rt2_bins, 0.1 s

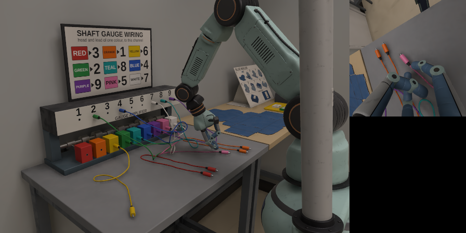R 343 -154 895, -40 -31 -86, 68 54 -50, 26, tips 0 29 102, 15 9 146, -15 8 146. Base. Camera -174 737 1295, 62 -74 -27, -77 -64 1

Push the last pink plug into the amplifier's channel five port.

0 127 126 126 128 128 119 209 128 128 128 128 128 128 128 128 128 128 128 128
